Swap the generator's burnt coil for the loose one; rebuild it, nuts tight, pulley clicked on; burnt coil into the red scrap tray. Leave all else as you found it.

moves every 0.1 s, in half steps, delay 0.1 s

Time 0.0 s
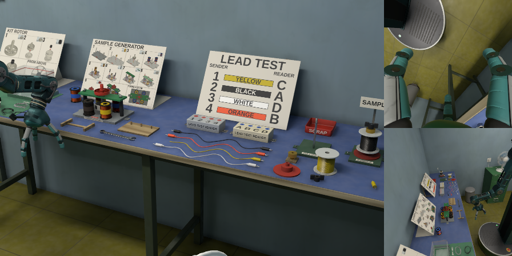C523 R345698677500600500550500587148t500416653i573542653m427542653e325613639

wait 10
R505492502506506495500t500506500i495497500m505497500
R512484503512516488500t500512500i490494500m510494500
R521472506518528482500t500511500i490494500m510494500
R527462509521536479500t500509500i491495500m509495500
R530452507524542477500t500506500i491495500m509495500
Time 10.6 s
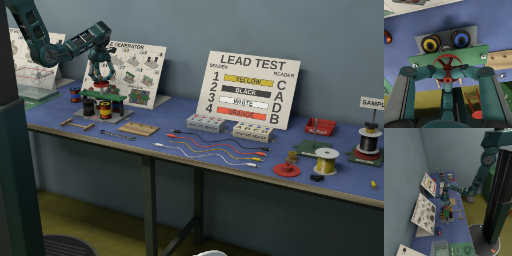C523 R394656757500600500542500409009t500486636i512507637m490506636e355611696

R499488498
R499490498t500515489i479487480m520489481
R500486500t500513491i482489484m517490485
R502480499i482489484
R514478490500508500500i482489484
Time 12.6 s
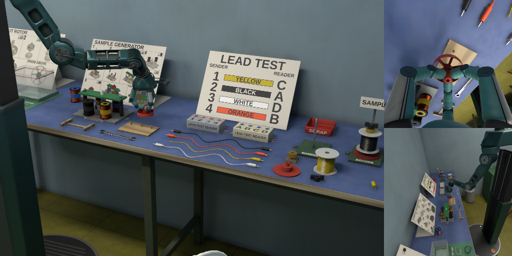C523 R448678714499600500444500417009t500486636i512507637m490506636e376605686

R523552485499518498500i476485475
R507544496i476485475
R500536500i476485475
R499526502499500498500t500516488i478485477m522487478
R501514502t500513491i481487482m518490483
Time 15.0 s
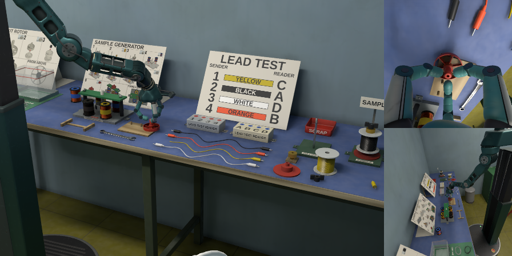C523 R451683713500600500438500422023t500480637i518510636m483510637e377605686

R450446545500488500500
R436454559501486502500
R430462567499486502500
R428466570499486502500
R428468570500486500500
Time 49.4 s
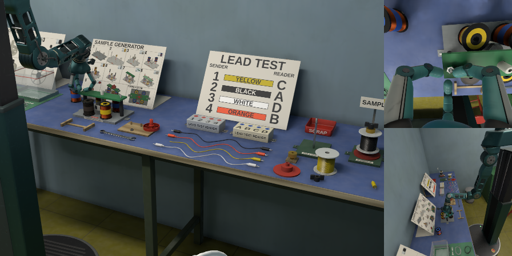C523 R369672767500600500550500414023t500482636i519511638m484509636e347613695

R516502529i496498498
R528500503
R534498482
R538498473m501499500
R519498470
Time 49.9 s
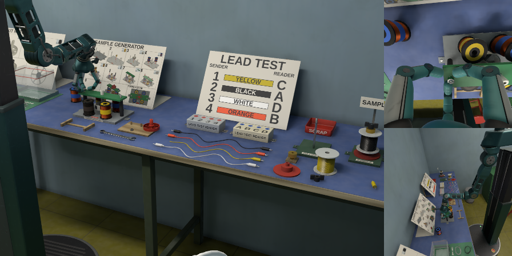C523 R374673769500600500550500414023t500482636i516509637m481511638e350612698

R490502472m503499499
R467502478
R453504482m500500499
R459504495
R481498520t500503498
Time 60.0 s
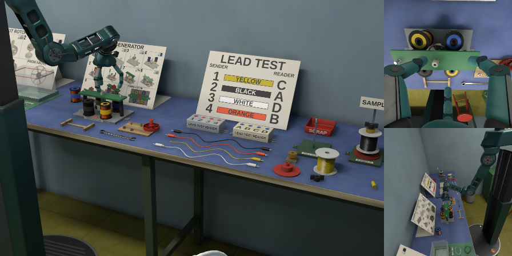C523 R398661756501600500557499418092t500445652i547527652m453527653e359610698

R487542520502502499500
R497542505
R502536499
R502528499
R500516500
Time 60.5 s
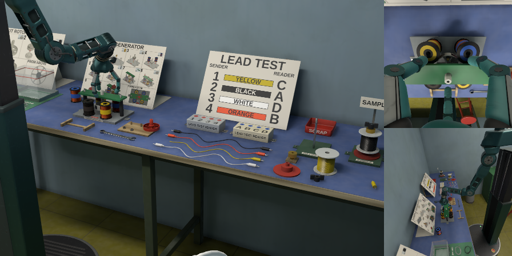C523 R396671760500600500555500417092t500445652i547527652m453527653e359610699

hold
hold
Rt500503500i498499500m502499500
Rt500509500i493496500m507496500
Rt500512497i490494497m510494497
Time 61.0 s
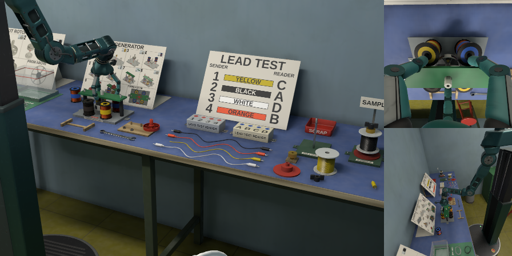C523 R396672760500600500555500417087t500449652i545526653m455526653e359610699

Rt500512494i490494494m510494494
Rt500500501i499499500m502499500
Rt500504501i493496501m509495500
Rt500511500i485491499m518489498
Rt500516497i480489495m523487495
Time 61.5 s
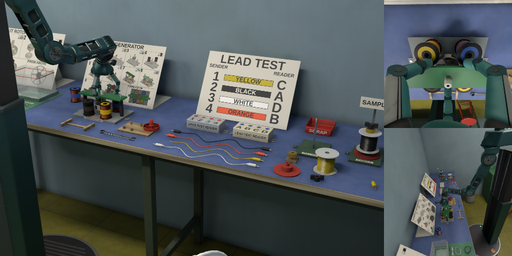C523 R396672760500600500556500417071t500458651i536521651m459524651e359610699

Ri482490495
Rt500515495i480488493m528484492
Ri482490494m529483491
Rm528484492
Ri483490494
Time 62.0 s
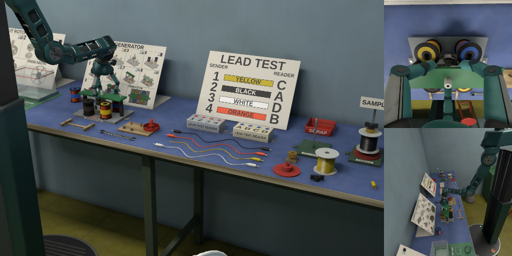C523 R396672760500600500555500417064t500463650i532518650m458524652e359610699

R500496500t500516494i478487491m533481489
R500484500t500527488i466481481m545474479
R500468500t500528488i465480480m547473477
R498458499m548472476
R493456491t500519491i473484484
R488462480i474485485
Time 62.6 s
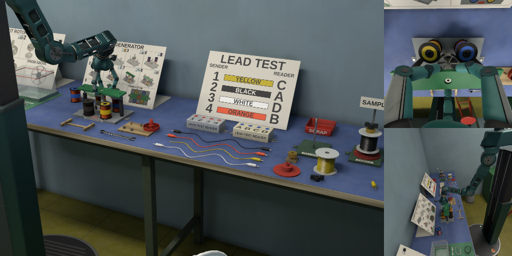C523 R396665761500600500556500417052t500475646i522513647m454526653e358610699

R481474468
R467498449
R456520433
R449536423
R447542421
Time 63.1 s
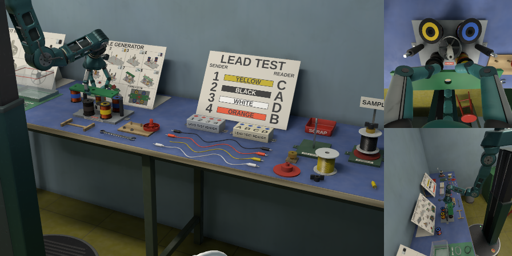C523 R387666747501600500555500417052t500475646i522513647m454526653e348614687

R449548423
R450554427
R456564433
R464570446
R478566465498500501500
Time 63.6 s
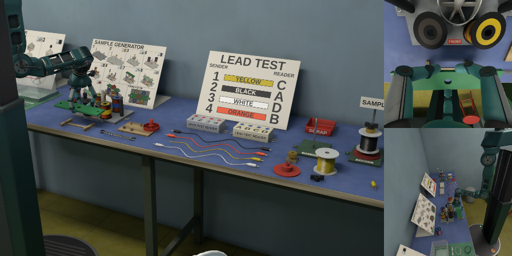C523 R375681729500600501555500417052t500475646i522512647m454526653e333615674

R488558480
R496544493
R499532498t500515493i476486486m550471477
R501516502t500506498i486492494m541476485
R500506500t500488504i506504503m519489496
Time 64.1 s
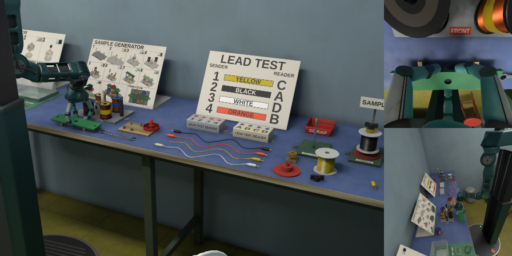C523 R373691727500600500556500417053t500474646i522513647m454526653e332615674

Rt500475506i522512506m503498500
Rt500474505i524514505m501500500
Rt500478502i522513502
Rt500492500i510506500m498501500
Rt500501500i501501500
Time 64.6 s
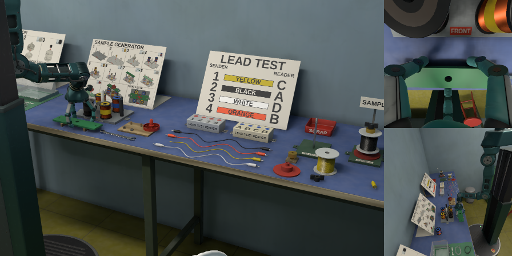C523 R373691727500600500556500417092t500444652i548528653m455526653e332615674

hold
Ri497498500
hold
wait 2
R500480500
R501458502500502500500t500503500i498499500m502499500
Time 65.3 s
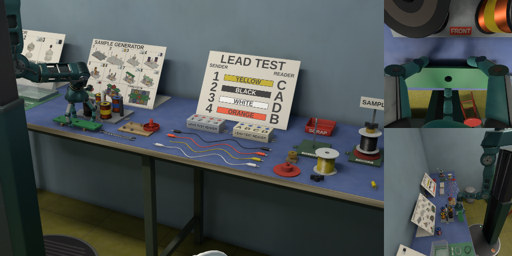C523 R373691726500600500556500417088t500447653i545526653m455526652e332615674

R502440508500518500500t500508500i493496500m507496500
R502432514500536500500t500512494i490494494m510494494
R506430528500548500500t500512490i490494491m510494491
R508434543500550500500t500506499i493496500m507496500
R512442557500550500500t500514495i484491494m516491494
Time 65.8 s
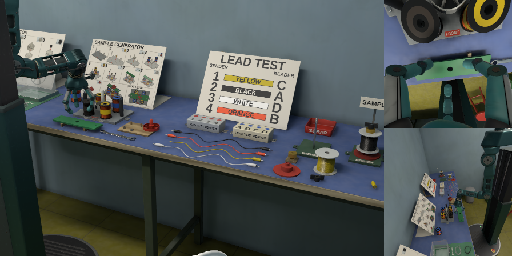C523 R374675731500600500532500405061t500461645i534520646m466520646e330615671

R514450565500550500500t500502498i498499499m502499499
R515458569502548499500t500507496i490494494m510494494
R514468571502546499500t500511495i486492491m514492491
R511488561502540501500t500514494i483490490m517490490
R507510546501532502500t500493500i509505501m491505501
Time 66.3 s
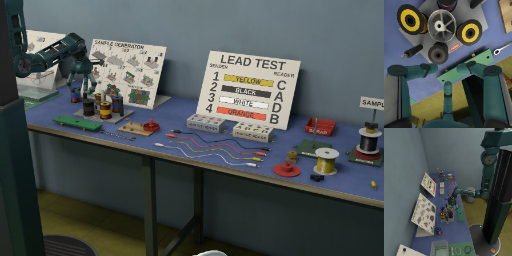C523 R378664747501600500491500400026t500475641i517510640m483510640e337616678

R503530524500518500500t500490499i514508499m486508499
R502540508t500486503i517510505m483510505
R499540498t500493502
R499532498m495503504
R499518498
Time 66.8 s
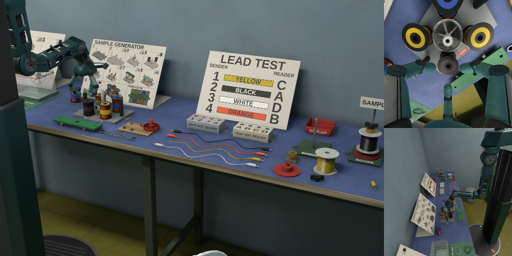C523 R379672752500600500480500402056t500463643i531518642m469518642e338615680

R500506500
hold
hold
hold
hold
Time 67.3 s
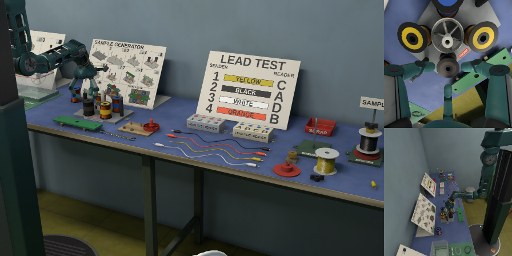C523 R379674752500600500480500402057t500463643i532518643m468519643e338615680

hold
R500516500
R502532499
R502538499
R501532502
R500520500
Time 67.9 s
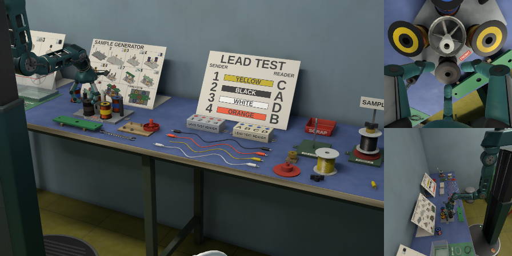C523 R379680752500600500480500402057t500463643i532518643m468519643e339615680

R500508500
hold
Rt500502498i498499496m502499496
Rt500509494i493496494m507496494
Rt500512494i490494494m510494494
Ri494497498m509495497
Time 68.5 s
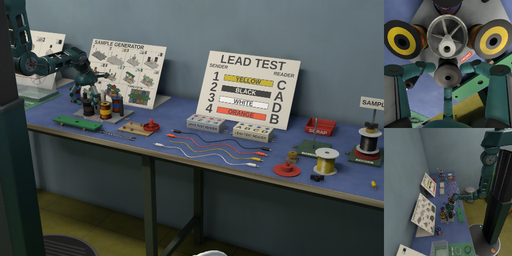C523 R379681752500600500480500402049t500468639i528516639m471517639e339615680

Rt500499502i496498499m504498499
Rt500503500i491495496m509495496
Rt500508498i486492493m513492493
hold
Ri488493494
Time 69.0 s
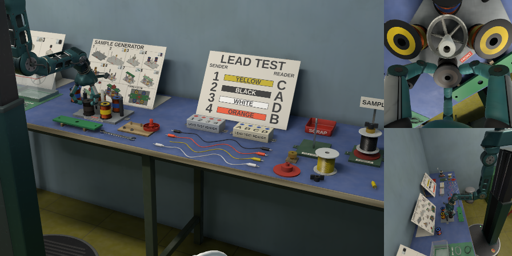C523 R379682752500600500480500402043t500469641i525515638m474515638e339615680

Ri491495496m509495496
Rt500506498i492496496m508495496
Ri492495496
Rt500507497i491495495m509494495
R500496500
hold
R501496502
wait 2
R500468500
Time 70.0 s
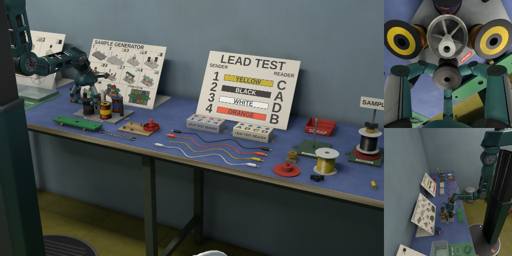C523 R379681752500600500480500402041t500470640i524514638m475514638e339615680

R500440500
R500424500
R496424501
R481438507499496502500t500508496i492494496m508494496
R461462515499490502500
